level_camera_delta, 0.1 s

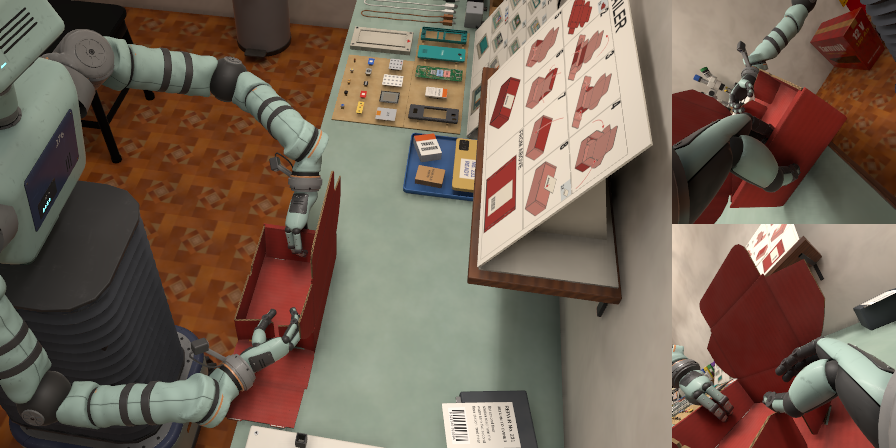R -101 1064 685, 17 13 98, 97 -22 -14, 26, tips 14 22 104, 17 59 105, 4 60 106. L -72 1101 876, 15 98 -10, 26 6 96, 17, tips 12 -28 102, 17 -59 105, 3 -58 105. Base. Camera 1935, 0 76 64, 100 1 0

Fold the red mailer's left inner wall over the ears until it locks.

R500502500500500500502t499498500i500500500m499499500 L501504502495501502484t502482493i500517495m501510496 B500500500
